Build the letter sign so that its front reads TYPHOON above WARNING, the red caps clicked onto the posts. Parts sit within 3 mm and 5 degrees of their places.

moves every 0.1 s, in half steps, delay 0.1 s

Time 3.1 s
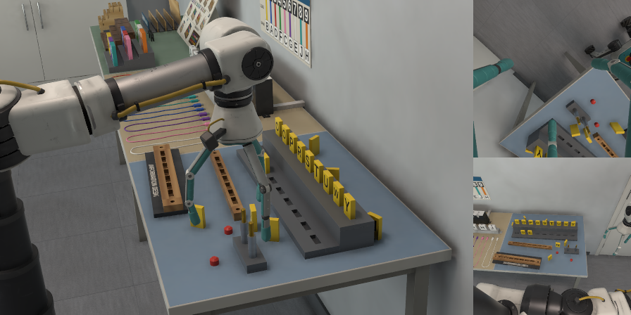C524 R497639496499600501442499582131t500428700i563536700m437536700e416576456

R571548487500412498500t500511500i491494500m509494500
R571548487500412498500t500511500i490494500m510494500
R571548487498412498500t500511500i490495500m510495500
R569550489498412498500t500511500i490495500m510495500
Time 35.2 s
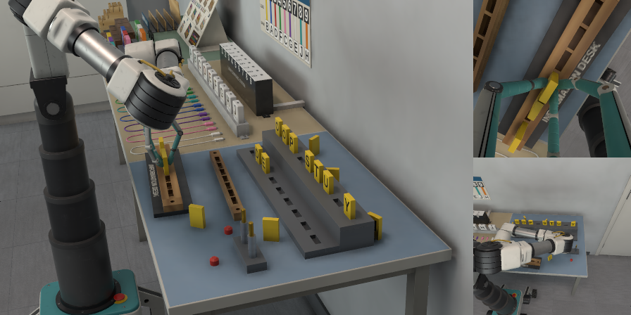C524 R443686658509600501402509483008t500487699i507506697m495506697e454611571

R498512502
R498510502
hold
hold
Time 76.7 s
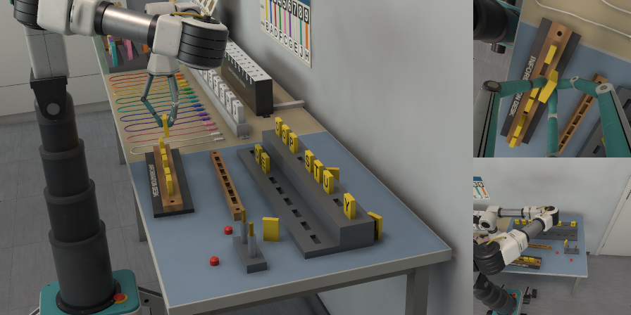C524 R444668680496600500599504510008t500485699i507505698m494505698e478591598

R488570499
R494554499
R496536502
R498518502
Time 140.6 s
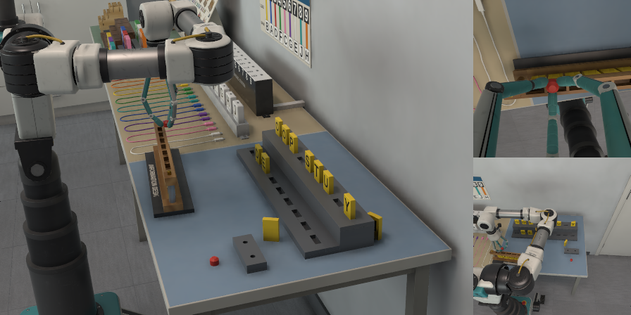C524 R443667684500600500459499409015t500487700i513507700m488508700e481600605

R462502578502490500500
R476508547
R486510526
R492508511
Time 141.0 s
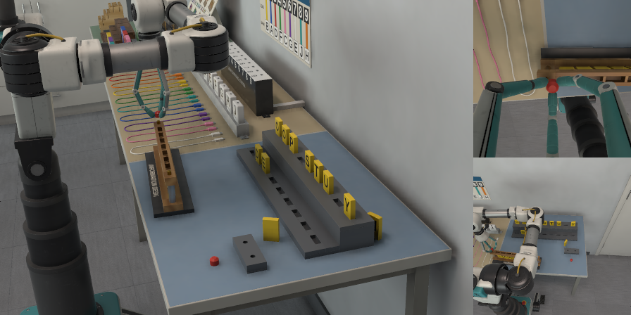C524 R436667699499600499466499406015t500487700i513507700m488508700e478600622

R495504505
hold
hold
R498498502500500498500
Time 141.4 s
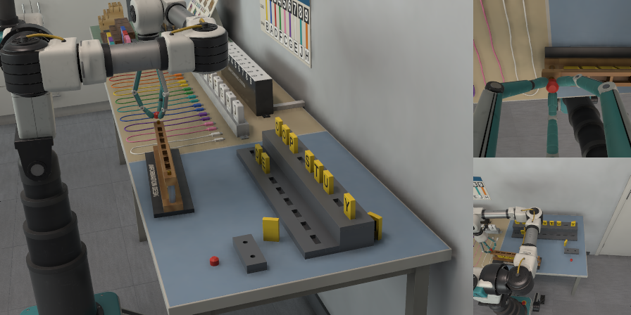C524 R436668700499600500466500406015t500487700i513507700m488508700e478600622

hold
hold
R498502502
R498506502
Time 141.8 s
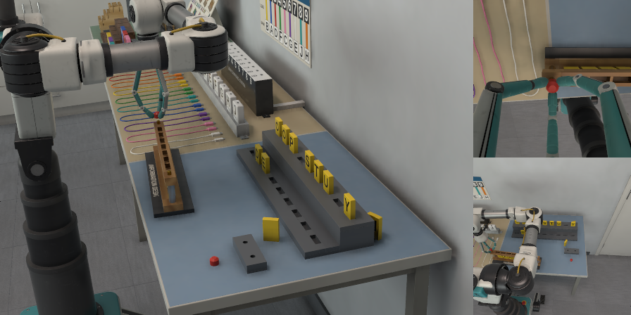C524 R436667700500600500466500406015t500487700i513507700m488508700e478600622

R497510504498500500500
R497512504
R498512502
R498510502
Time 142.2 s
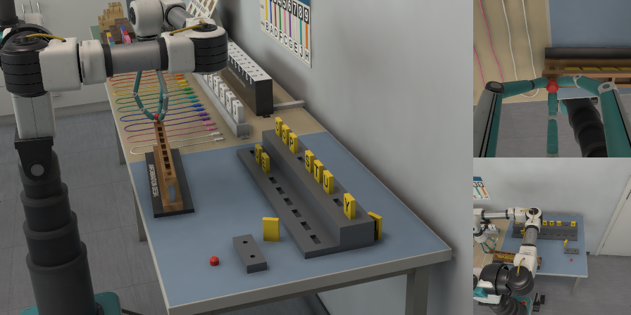C524 R436669701500600499466499406015t500487700i513507700m488508700e478601623

R498508502
R498508502
R498510502
R498510502
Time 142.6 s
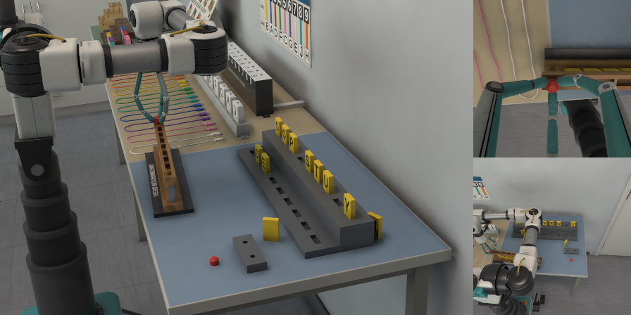C524 R436671701500600499466499406015t500487700i513507700m488508700e478602623

R498508500
R498506502
hold
hold
R498500502t500500499i499500500m500499500
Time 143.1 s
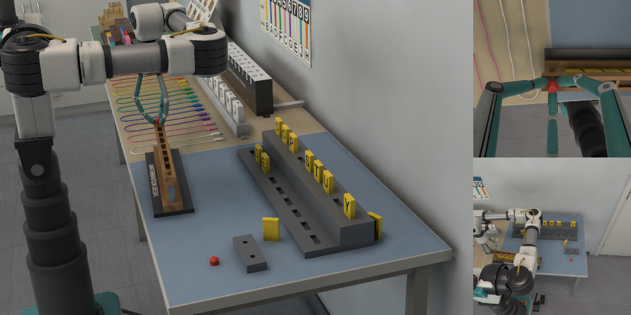C524 R436672701500600499466499406015t500487700i513507700m489508700e478602623

R498498500t500499500m500499500
Ri501500500m499500500
Rt500499500i501500500m499501500
R498498502t500499500i502501500m499501500
Rt500498500i502501500m498501500
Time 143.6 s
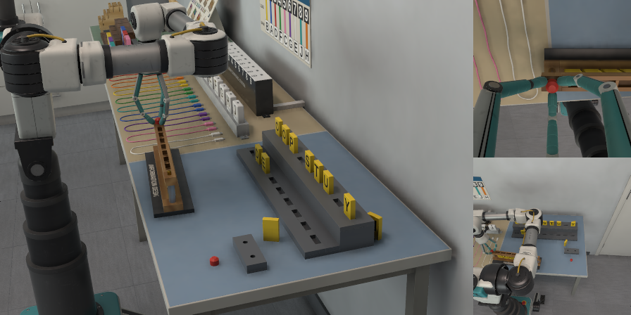C524 R436672700500600499466499406018t500485700i514508700m487508700e478602623

Rt500495500i504502500m496502500
R498496502
R498488502i501501500
R498478500i500500499
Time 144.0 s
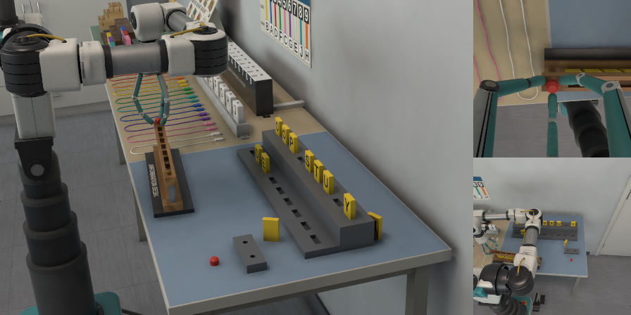C524 R436672701500600499466499406027t500480700i517510700m483510700e478602623

R498476500t500501499
R498478500m500499500
hold
hold
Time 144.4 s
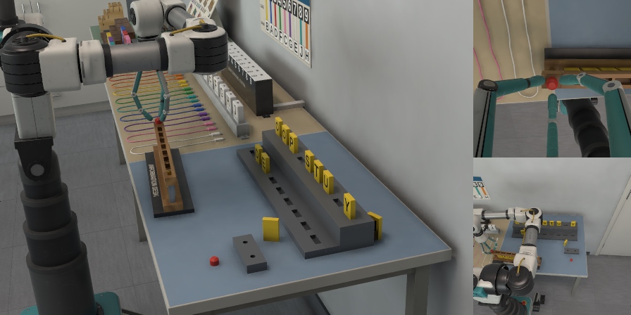C524 R436669700500600499466499406027t500480699i517510699m483510700e478601623

R498496502
hold
R498498502
hold
Rt500504500i496498500m505497499
hold
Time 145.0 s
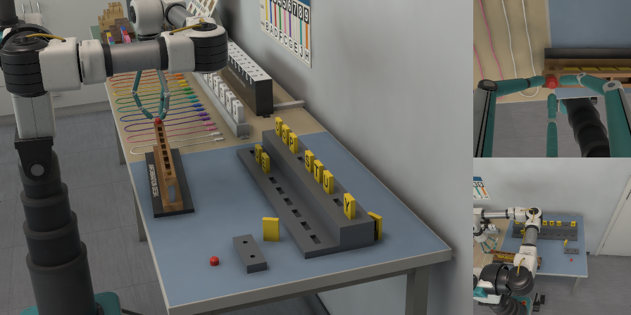C524 R436668700500600499466499406024t500482699i516509699m484509700e478600623

Rt500504501m505497500
Rt500504500i496498500m504498500
Rt500505500m504498500
Rt500505500i496498500m504498500
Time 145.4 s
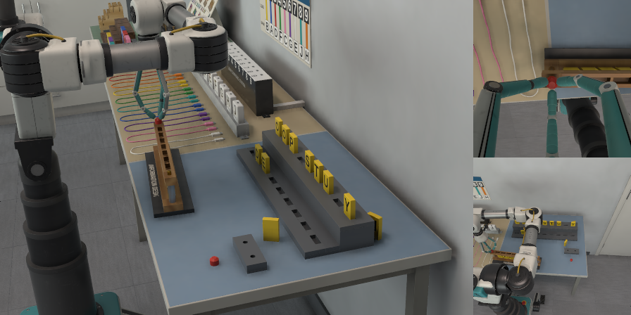C524 R436668700500600499466499406013t500487699i512507699m490506699e478600623

Rt500505500i496498500m504498500
Rt500505500i496498500m504498500
Rt500505500i496498500m504498500
Rt500505500i496498500m504497500
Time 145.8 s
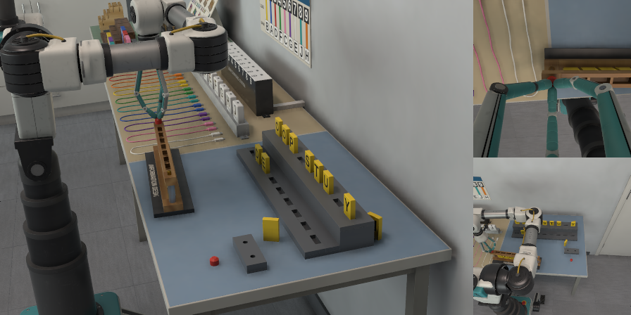C524 R436668700500600499466499406001t500494700i507504699m494504699e478600623

Ri496497500
Rt500502499i499499499m502498499
R498502502t500507497i493496497m508495496
R498506502t500509496i491495495m510494495
R498508502i491494496m510493496
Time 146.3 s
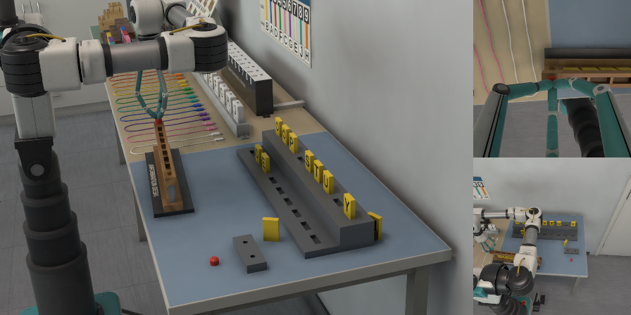C524 R436668700500600499466499406000t500495700i506504699m495504700e478600623

R498512502m510493496
R498516502
R500518502
R500520500
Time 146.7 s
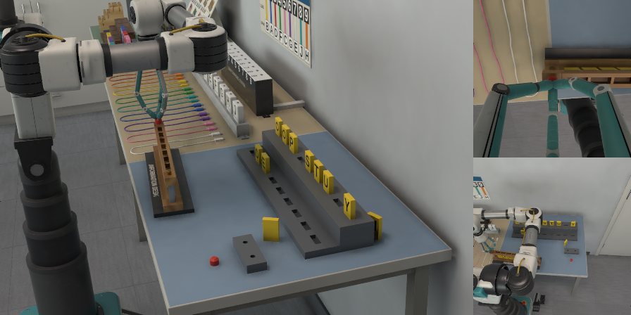C524 R436668701500600500466500406000t500496699i505504699m495504700e478600623

hold
hold
R501492496
R504468486t500502499i497497499m504496498
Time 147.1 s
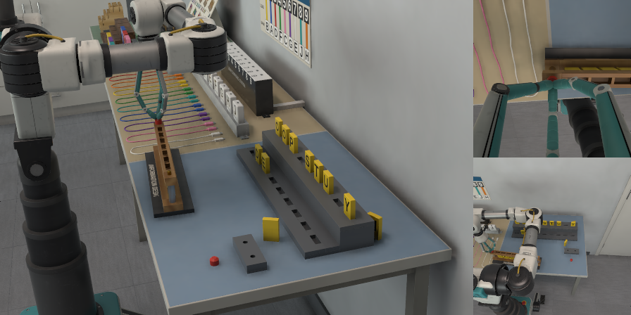C524 R436669701500600500466500406000t500495699i505504699m495504699e478601623

R512458457t500491500i506503500m494502499
R520458422t500484500i512507500m487507500
R529476389t500486501i512507501m487507501
R539492368
